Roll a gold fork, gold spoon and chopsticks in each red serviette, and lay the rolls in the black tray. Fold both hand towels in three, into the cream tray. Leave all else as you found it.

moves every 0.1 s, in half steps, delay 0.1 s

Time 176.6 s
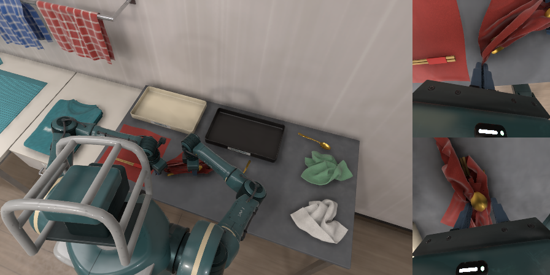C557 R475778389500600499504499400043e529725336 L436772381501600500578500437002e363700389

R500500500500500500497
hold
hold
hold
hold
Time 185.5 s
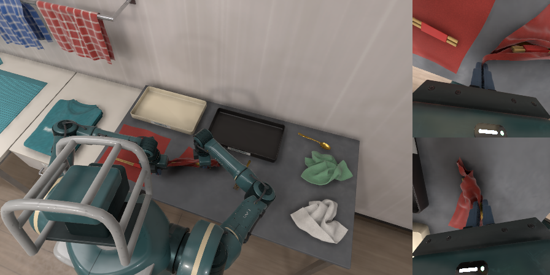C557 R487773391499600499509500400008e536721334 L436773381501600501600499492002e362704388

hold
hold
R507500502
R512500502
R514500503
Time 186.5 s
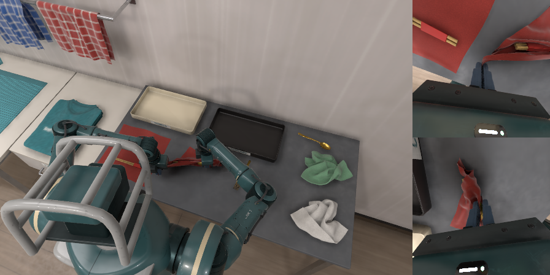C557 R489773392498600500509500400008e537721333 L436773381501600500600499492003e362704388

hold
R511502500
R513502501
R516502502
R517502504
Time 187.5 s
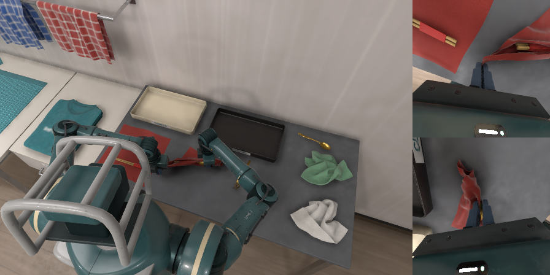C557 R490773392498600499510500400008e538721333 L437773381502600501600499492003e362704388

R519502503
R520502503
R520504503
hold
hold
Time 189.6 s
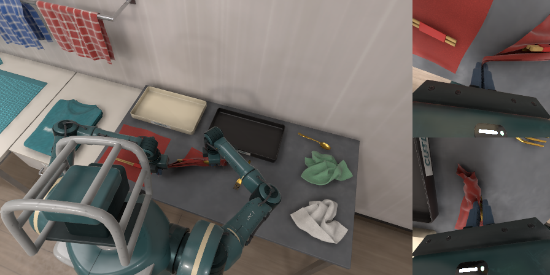C557 R496773393497600500510500400008e540720331 L437773381502600501600498492003e362704388

hold
R506504498 L493502498
R497504497 L496502500
R488502496 L498502501e506490504
R483500496 L501500502e506492504
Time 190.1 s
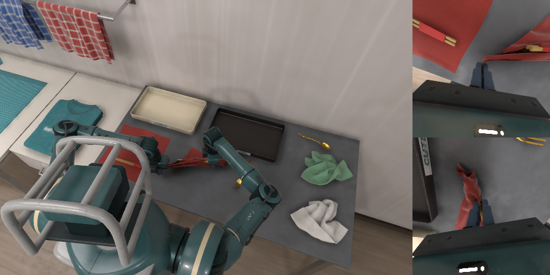C557 R495773393498600500509500400008e540720332 L437773381501600500600499492003e363704388

R478500494 L503500503
R474498495 L505500502
R474498495 L507498502
R474498495 L507498502
R479498495
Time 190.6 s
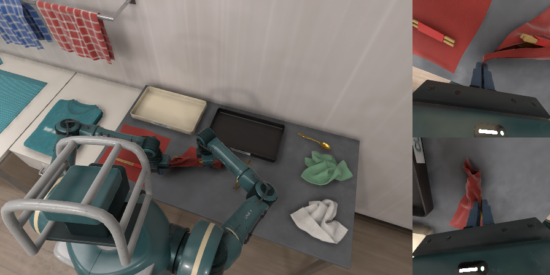C557 R489772392500600500508500400007e537721333 L438773381500600500600500493002e365704389

R483498496 L503500501
L503500501
hold
hold
R500506500 L501496497500514500500
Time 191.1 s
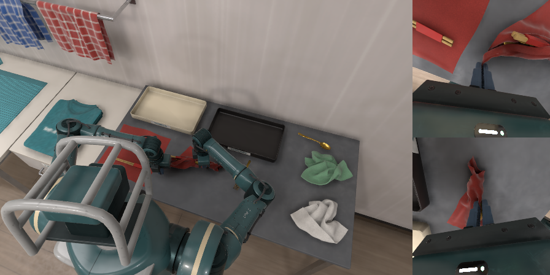C557 R486772391500600500508500400007e535721334 L439773382500600500600500493002e365704389

R500514500 L500492496500528500500
R500518500 L500488494500532500500
R500520500 L499486492500532500500
R500522500 L500488494500530500500
R502526499 L499492498500526500500
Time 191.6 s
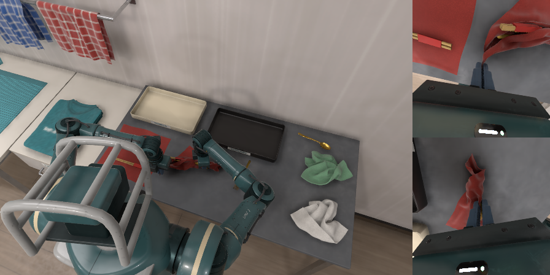C557 R485774391499600500509500400007e535722334 L439771380500600500596500471002e365702389

R504526499 L500494500
L500498500500504500500
hold
hold
hold
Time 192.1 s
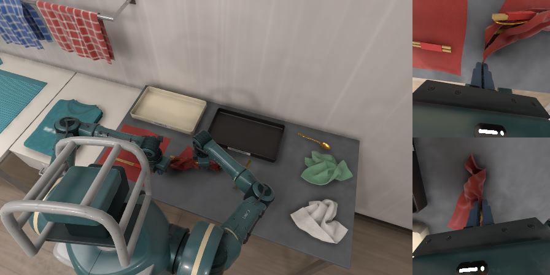C557 R485775391499600501509501400007e535722334 L439770380501600501591500460002e365701390

hold
hold
hold
L501500504
hold
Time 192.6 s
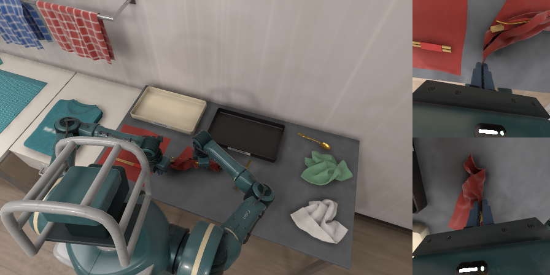C557 R485775391499600501509501400007e535722334 L439770380501600501592500460002e365701390

hold
hold
R501520497497500497523
L500500500
hold
R502516495
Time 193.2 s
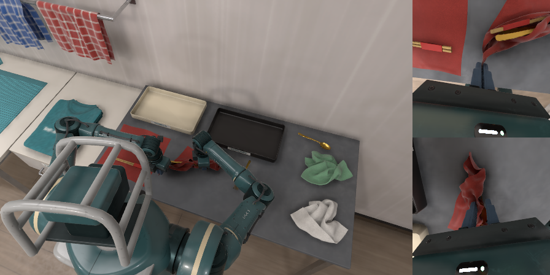C557 R485776391499600501509501400024e535723334 L439770380500600501592500460002e365701390

hold
hold
hold
hold
hold
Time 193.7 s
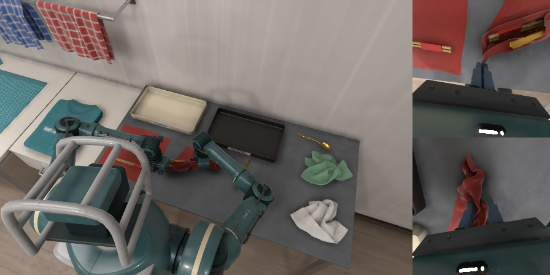C557 R486777391500600501508501400030e535723334 L439770380501600501592500460002e365701390

hold
hold
R499486498 L500500494500516500500
R499468498 L501500487500530500500
R498456501 L503500481500534500500e508490503
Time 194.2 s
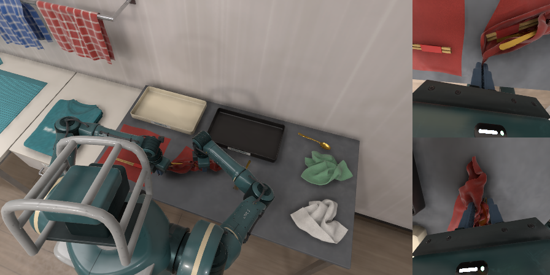C557 R486775391500600500509500400030e535723334 L439770379501600500588500452002e365701390

R501462502 L503500480500534500500
R504474500 L503502480501536502500
R509484501500500500503 L505504481500536500500
R516490502 L508506482500536500500
R523492504500500500503 L508510482500536500500
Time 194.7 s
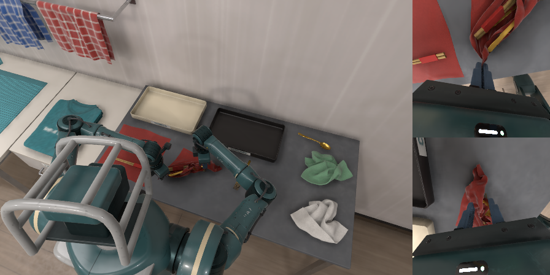C557 R487767391500600500509500400033e536719335 L440770374501600500568500426002e368700390

R530494505 L509512479500538500500
R534494504500500500504 L511512479500538500500
R534496504 L510512481500536500500
R535496506500500500503 L510514481500536500500
R533496507 L509514484501534502500
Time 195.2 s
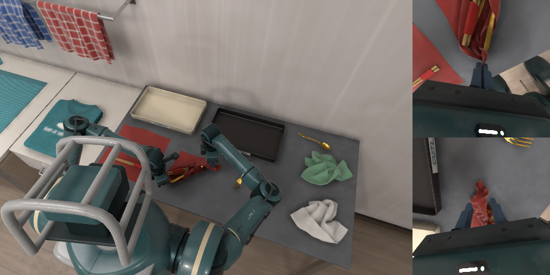C557 R495766392500600500509500400042e540717332 L443773368501600500538500407002e372701391

R532496505 L509512486501532502500e519500503
R527496502 L508510486500530500500e514496503
R520498503 L505506490500526500500
L502504495500516500500
R503500501500500500503 L502502499
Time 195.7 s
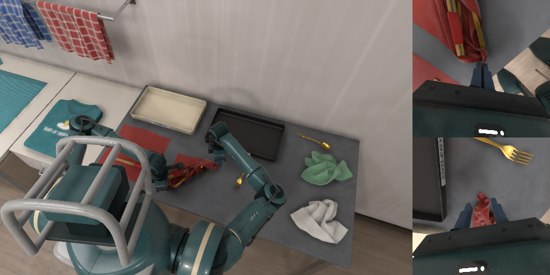C557 R502765393500600500509500400042e543716330 L445776365500600501511500401002e377702392

hold
hold
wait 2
L500506500
L500514500
L500516500
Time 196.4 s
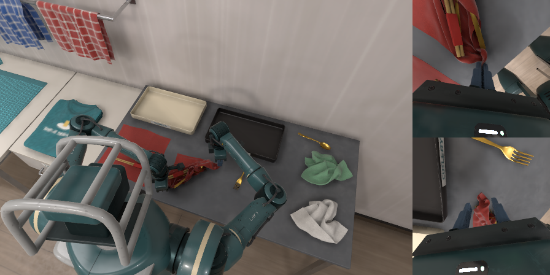C557 R502765393500600500509500400045e543716330 L445776365500600501511500401002e377702392

L500514500500500500523
hold
L500502500
hold
hold
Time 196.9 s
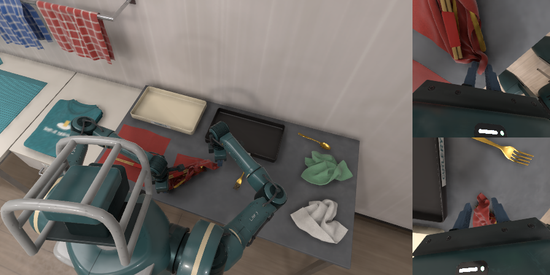C557 R502765393500600500509500400045e543716330 L445779365500600501511500401024e377704391

hold
hold
hold
hold
hold
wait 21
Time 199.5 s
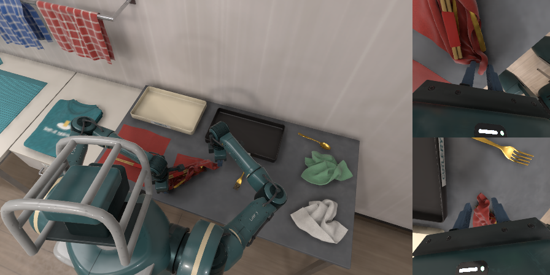C557 R502765393500600500509500400045e543716330 L445779365500600501510500401025e377704391

hold
hold
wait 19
L500482500
L500462500
L500456500
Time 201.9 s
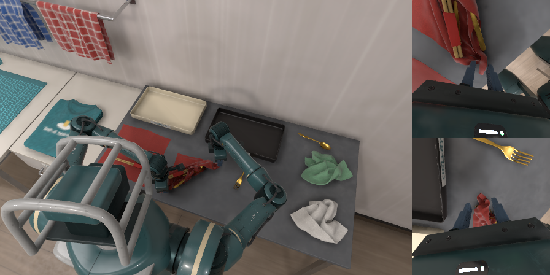C557 R502765393500600500509500400045e543716330 L445776365501600501510501401025e377703391

L500460500500500500503
L507466508500496500500
L517476517498492501506
L528480528498488501500
L536484537500482500508
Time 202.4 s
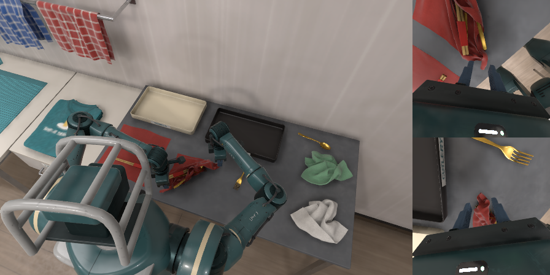C557 R502765393500600500509500400045e543716330 L448767368500600500516500401034e378697392

L543484543500478500500e531486503
L545486543500478500508
L539490538502480499500
L529492530500482500500
L515496518499490498500
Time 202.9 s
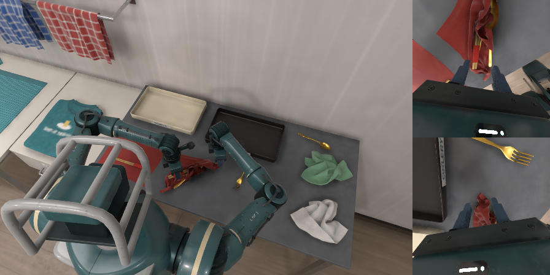C557 R502765393500600500509500400045e543716330 L458764378500600500533500406050e385696393

hold
L500500500
hold
hold
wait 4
R496504500500506500503 L496510500501500502492
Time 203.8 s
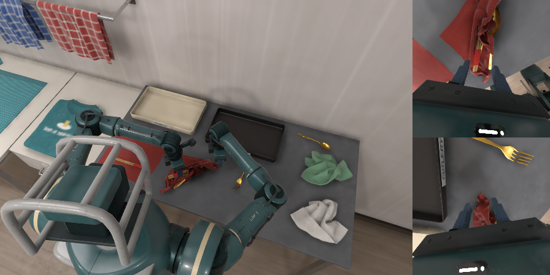C557 R502765393500600500509500400045e543716330 L459763380501600500536500407050e386696393

R488510498500512500506 L492518501501498502485
R484514498500512500500 L491524504500498500500
R484516498500512500500 L490526506500498500490
R486518497500512500500 L489528504
R486520497500512500504 L491528504500500500497
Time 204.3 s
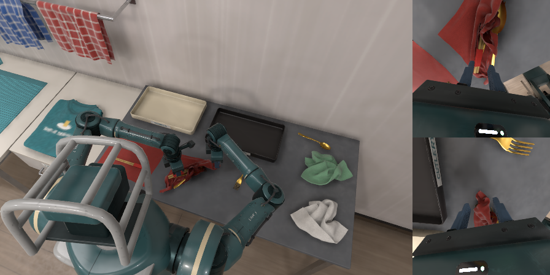C557 R499768393500600500499500400051e541718331 L457769380500600500537500407029e384699392

R488520498500508500500 L493528503
R493520498500504500500 L494526502
R497524499500502500500 L498524501500498500500
R499528498 L500522500
R500528500 L500522500
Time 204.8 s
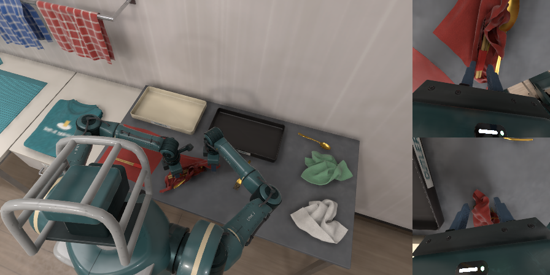C557 R497774392500600500493500400055e540721330 L456776381500600500538500407026e383703392

R500528500 L500522500
R500526500 L500518500
R500522500 L500514500
R500512500 L500508500
hold
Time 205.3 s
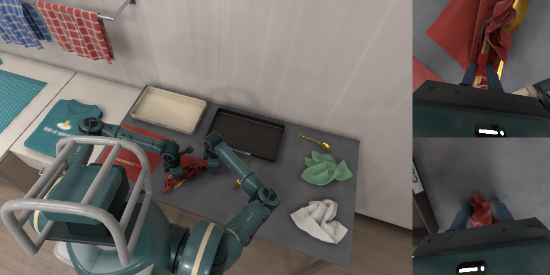C557 R497781392500600500493500400055e539724330 L456781381500600500538500407026e384705391

hold
R500500500500500500477 L500500500500500500490
hold
L499500503
L499500503500500500496
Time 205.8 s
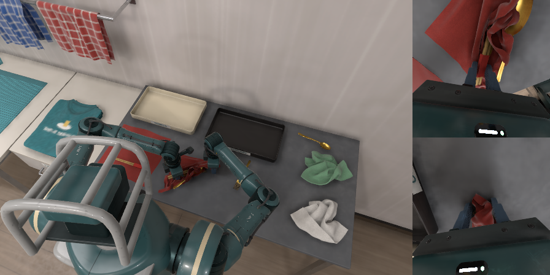C557 R497781392500600500493500400036e539724330 L455781381500600500538500407018e384705391

hold
L500500500
R500500500500500500490 L500500500500500500490
R500500500500500500490
R500500500500500500490
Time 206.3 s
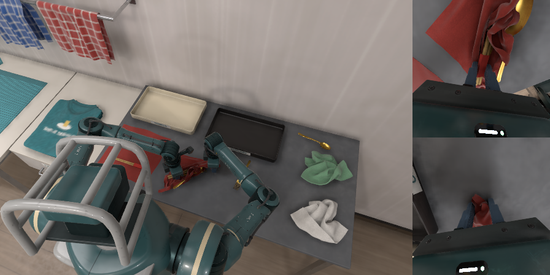C557 R497781392500600500493500400023e539724330 L455781381500600500538500407018e384705391

R500500500500500500490
R500500500500500500490
R500500500500500500496
hold
hold
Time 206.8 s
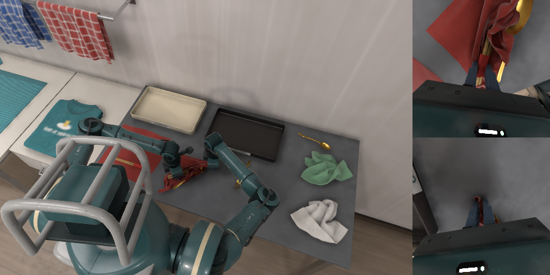C557 R497781392500600500493500400010e539724330 L455781381500600500538500407017e384705391

R500500500500500500495
R500500500500500500495 L499500503
hold
hold
hold
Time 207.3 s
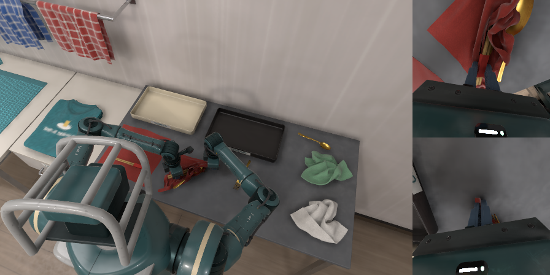C557 R497781392500600500493500400003e539724330 L455781381500600500538500407017e383705391

hold
hold
hold
hold
hold
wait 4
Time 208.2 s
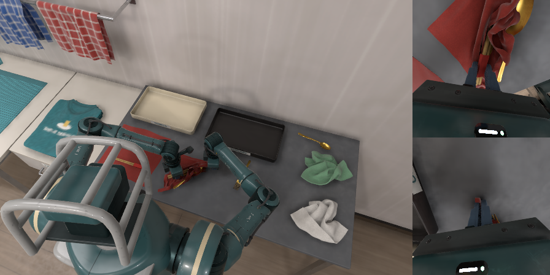C557 R497781392500600500493500400003e539724330 L455781381500600500538500407017e383705391

hold
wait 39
R500492500 L500494500
R500486500 L500486500
R501480502 L500482500
R500478500 L500480500e497484503
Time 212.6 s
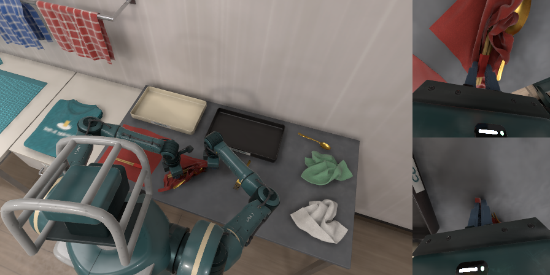C557 R497779392500600500493500400003e539723330 L455779381500600500538500407017e383704391

R500482500 L500482500e497484503
R500488500 L502488499
R500494500
R500498500500496500500 L500498500
R500500500500492500500
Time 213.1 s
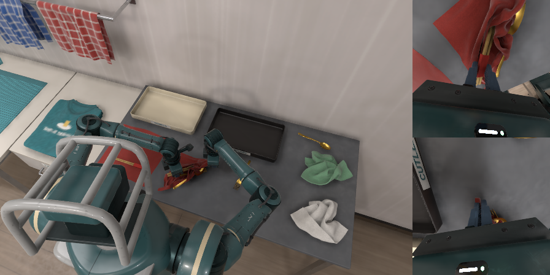C557 R497775392500600500494500400003e540721330 L455776381500600500538500407017e383702392

R500500500500490500500
R501500502500488500500
R501500502500484500500
R500500500500480500500
R498500501500476500500
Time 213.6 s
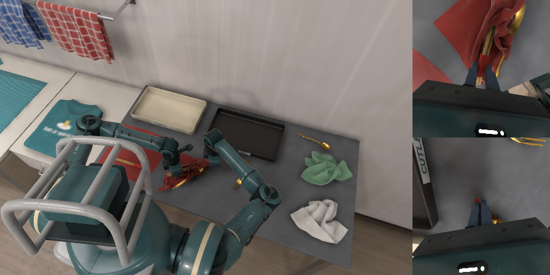C557 R497775393500600500506500400003e540721331 L455776381500600500538500407017e383702392

R499500503500474500500
R501500502498472501500
R500500500498470501500
R498500501500470500500
R498500501500468500500
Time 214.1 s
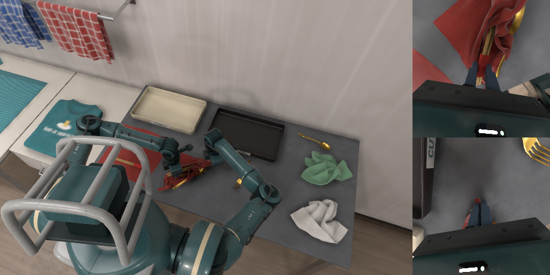C557 R497775393500600499532500405003e540720331 L455776381500600500538500407017e383702392

R498500501500466500500
R501500502500464500500
R501500502500462500500
R501500502500462500500
R498500501500462500500
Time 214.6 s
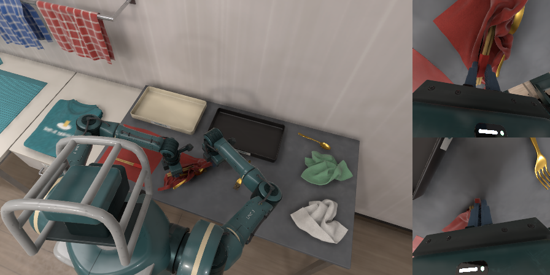C557 R497775393500600500564500424003e540718332 L455776381500600500538500407017e383702392

R498500501500462500500
R499500503500462500500
R501500502500462500500
R501500502500462500500
R500500500500464500500
